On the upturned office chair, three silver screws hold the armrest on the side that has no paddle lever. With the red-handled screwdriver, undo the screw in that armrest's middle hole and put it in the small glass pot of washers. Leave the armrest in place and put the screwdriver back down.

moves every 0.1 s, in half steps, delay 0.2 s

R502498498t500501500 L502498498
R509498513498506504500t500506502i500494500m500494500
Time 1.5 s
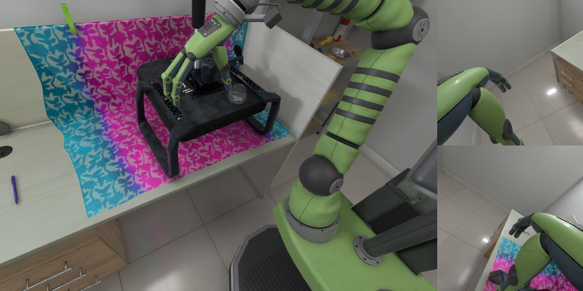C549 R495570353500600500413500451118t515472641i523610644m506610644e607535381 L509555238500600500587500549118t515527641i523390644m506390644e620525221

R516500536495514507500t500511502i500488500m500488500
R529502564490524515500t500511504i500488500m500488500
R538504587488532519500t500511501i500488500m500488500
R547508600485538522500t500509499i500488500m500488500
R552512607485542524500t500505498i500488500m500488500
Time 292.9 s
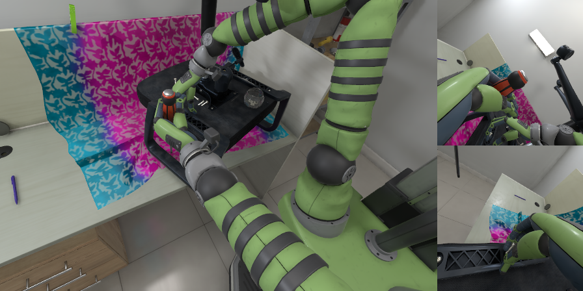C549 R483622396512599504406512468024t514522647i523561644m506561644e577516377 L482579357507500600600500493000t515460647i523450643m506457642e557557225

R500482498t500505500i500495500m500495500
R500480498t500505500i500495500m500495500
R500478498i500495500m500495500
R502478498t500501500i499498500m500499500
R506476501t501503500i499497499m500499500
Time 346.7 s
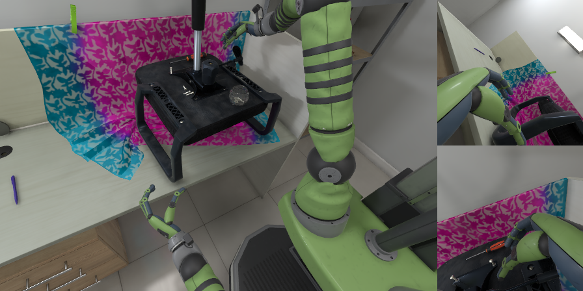C549 R516597486426566491490503599047t515511646i523572644m506572644e554523381 L470657335500500600600500500085t515509643i524409644m506409644e545612215

R592486400456492495500
R585492395457486489500
R577494390457480485500
R568494387458476483500
R560494384460476481500
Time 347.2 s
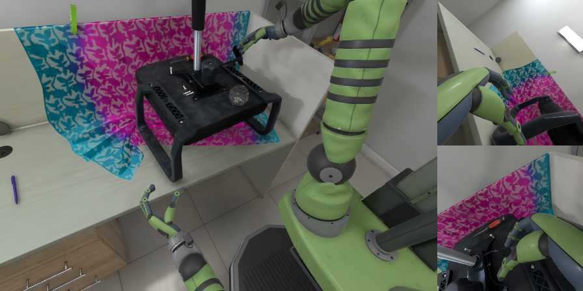C549 R533594466426561472488529595047t515511646i523572644m506572644e575514372 L470657335500500600600500500085t515509643i524409644m506409644e545612215

R550494385462474479500
R541492388466476480500
R532492395468478480500
R525492404472480481500
R518492414476482483500
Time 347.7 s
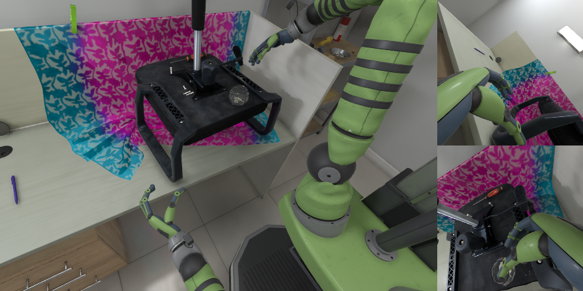C549 R545593442441558445479555581047t515511646i523572644m506572644e589511364 L470657335500500600600500500085t515509643i524409644m506409644e545612215

R514492431481486488500
R509494455489490493500
hold
hold
hold
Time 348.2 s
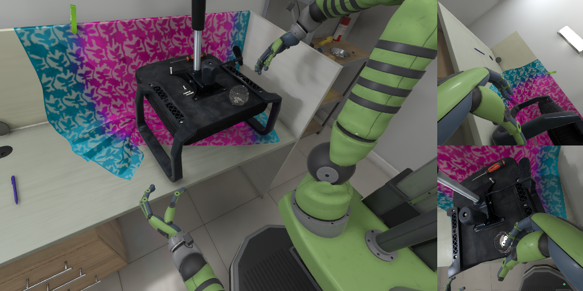C549 R547592429450556434478566572047t515511646i523572644m506572644e593510360 L470657335500500600600500500085t515509643i524409644m506409644e545612216

hold
R485502476500494502500t500497500i500502500m500502500 L508500519500498500500t501498501i500502500m500502500
R463506453500490504500t500492499i500506500m500506500 L515504540t500495501i500505500m500505500
R438512424501484506500m500506500 L524508567500496500500t500495501
R420514408501480506500 L527510582500494500500t500496501i500505500m500505500
R412514395504476504500 L526510592t500496501i499503500m500502500
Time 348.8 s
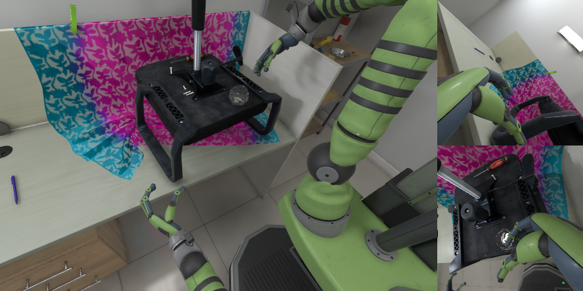C549 R546592426452555432475566571053t515507646i524575644m506575644e594509358 L470658337500500600600500500080t515507644i524411644m506411644e545612217

R406514388504476502500 L523508597500496500500t500487503i499509499m500505499
R402514388504476502500 L517504593t500498501i500502500m500502500
R400514390504478502500 L514502588t500503499i500498500
R396514393506478503500 L513498578500498500500m500499500
R391514397505478505500 L514498570
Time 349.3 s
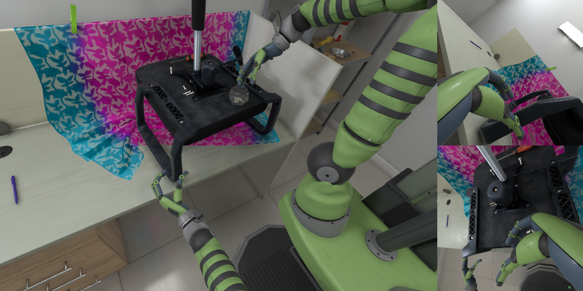C549 R528595405462555426463564567060t515503645i524578644m506578644e602509352 L474660356497500600600500503064t515497646i523419644m506417644e544616232

R387514402505478505500 L513498558
R382514408505476507500 L513498548
R377516417507478507500 L508498531
R372518423507478507500
R369522430509480505500 L505498507
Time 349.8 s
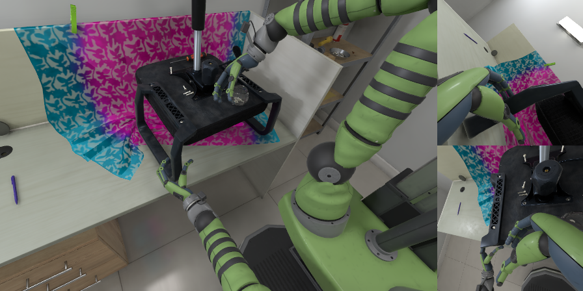C549 R507599386472557423451561563060t515503645i524578644m506578644e599509355 L476660368497500600600500503070t515502645i523416644m506417644e545617242

R369528436510482503500
R368536442512482499500
R369544446514484498500
R371552453519488496500
R372560457521490494500
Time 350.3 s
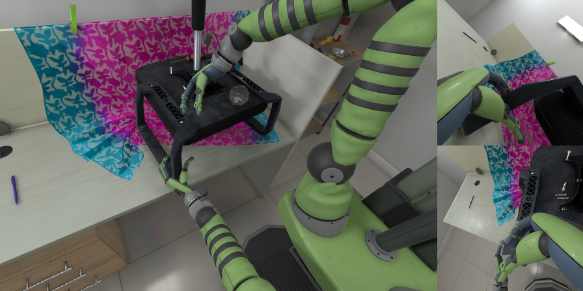C549 R483604373481562424442556559060t515503645i524578644m506578644e582511363 L476660370496500600600500504070t515502645i523416644m506417644e545617243

R373568465523492493500
R376574471527494491500
R379580482531496492500
R384584492535498490500
R387590501541500491500
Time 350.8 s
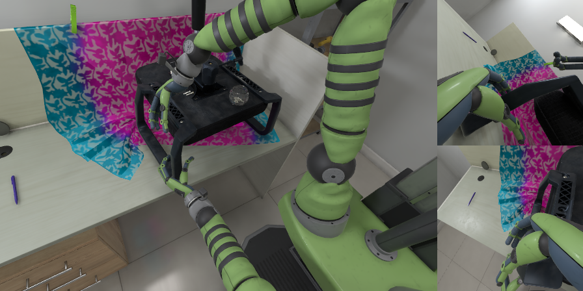C549 R459618366490573432441550563060t515503645i524578644m506579644e558516368 L476660370496500600600500504070t515502645i523416644m506417644e545617243

R394594512546502489500
R399594518548504487500
R407592523550504486500
R416588526550506486500e376568445
R427584526548508487500
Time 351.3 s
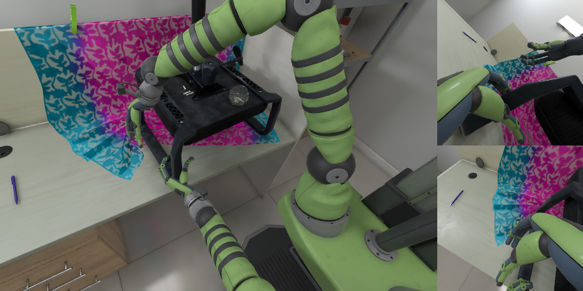C549 R440634368496587451443538573060t515503645i524578644m506579644e538525367 L476660370496500600600500504070t515502645i523416644m506417644e545617243

R437572525546508489500
R445560520541508491500
R454546515537506494500
R465534510531506496500
R477522507
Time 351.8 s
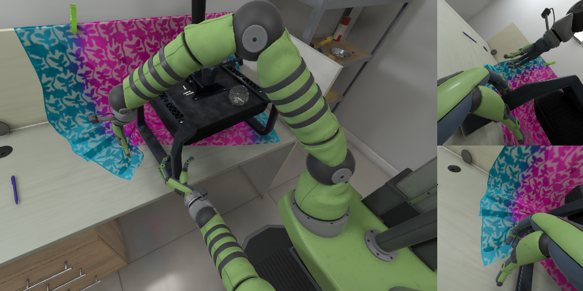C549 R424652374503598481450518584060t515503645i524578644m506579644e515539354 L476660370496500600600500504070t515502645i523416644m506417644e545617243

R489510505512502499500
hold
hold
hold
hold
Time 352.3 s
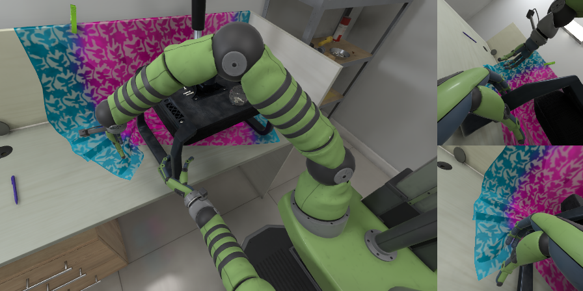C549 R420656376504600492451509587060t515503645i524578644m506579644e510543349 L476660370496500600600500504070t515502645i523416644m506417644e545617243

R500520498 Lt500495501i500505500m500505500
R496544500502498502500
R492570499504498502500 Lt500495501i500505500m500505500
R490584501504496502500 Lt500496500i500505500m500505500
R490588501504496502500 Lt500496500i500505500m500505500
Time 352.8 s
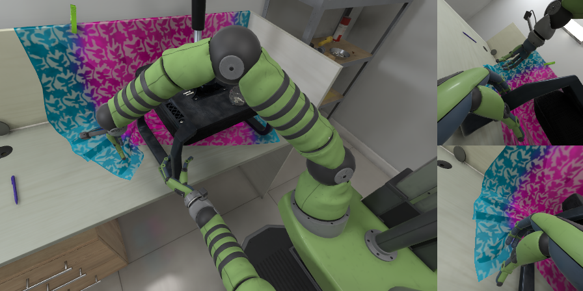C549 R420660376504600493451508587060t515503645i524578644m506579644e509544348 L476660370496500600600500504061t515497645i523421644m506421644e545617243

R490590503504496502500 Lt500496500i500505500m500505500
R490584503504498502500 Lt500495500i500505500m500505500
R490578503504498502500 Lt500495500i500505500m500505500
R492564501504498502500 Lt500495500i500505500m500505500
R494550499 Lt499500500i500504500m500505500
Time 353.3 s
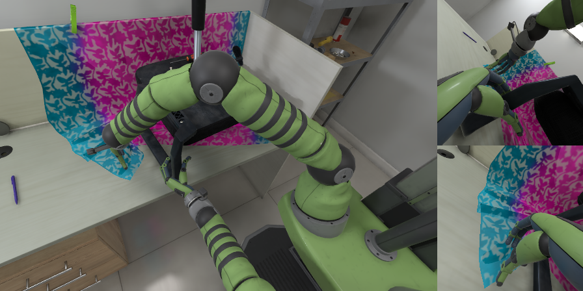C549 R417676376503600495449506586060t515503645i524578644m506579644e501554344 L476660370496500600600500504045t515489646i523429644m506429644e545617243

R498530500 Lt500501500i500504500m500505500
R500516498502500502500 Li500504500m500505500
R502504500 Li500504500m500505500
Lt500499500i500504500m500505500
Lt500499500i500504500m500505500
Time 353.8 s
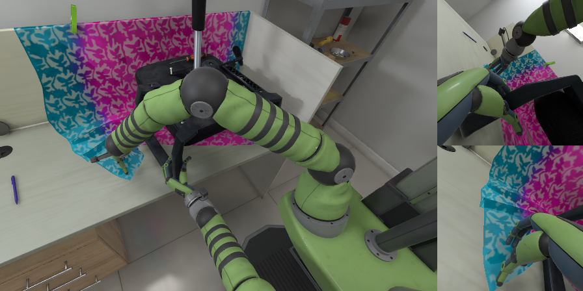C549 R416685376502600497448504586060t515503645i524578644m506579644e497562341 L477660369496500600600500504038t515490646i523437644m506438644e545617243

Lt500499500i500504500m500505500
Lt500499500i500504500m500505500
R502498498 Lt499500500i500504500m500505500
Li500505500m500505500
R500498498 Lt500499500i501500500m500505500
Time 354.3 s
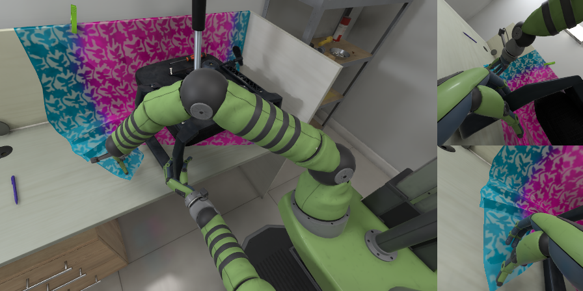C549 R416685376502600497448504586060t515503645i524578644m506579644e497562341 L477660369496500600600500504034t515494646i523443644m506446644e545617242

Lt500499500i500498500m500505500
Lt500499500m500505500
Lt500494501i499504499m500501499
Lt500479503i498513496m500504497
Lt501465502i497520491m499507495
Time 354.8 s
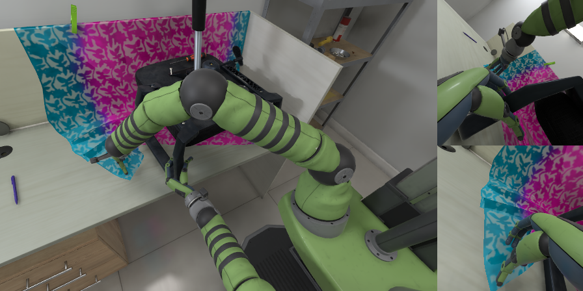C549 R415685376502600497448504586060t515503645i524578644m506579644e497562341 L477660369496500600600500504034t515497645i523443644m506453644e545617243

Lt501462501i497519491m499508496
hold
hold
hold
hold
hold
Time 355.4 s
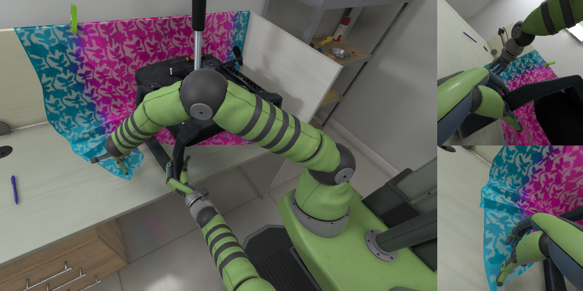C549 R415685376502600497449504586060t515503645i524578644m506579644e497562341 L477660370496500600600500504017t515485649i522448641m505458640e545617243

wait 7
Lt501472498m500503498
hold
hold
Li498517493m500503499
hold
hold
hold
hold
hold
hold
Lt500471499i497516494m500503499
hold
hold
hold
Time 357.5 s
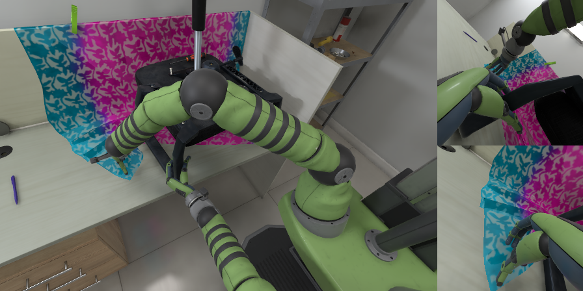C549 R415685376502600497449504586060t515503645i524578644m506579644e497562341 L477660370496500600600499504019t515487648i523448642m505457641e545617243

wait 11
R502502500
R502508500
R502512500
R502512500
R502508498
hold
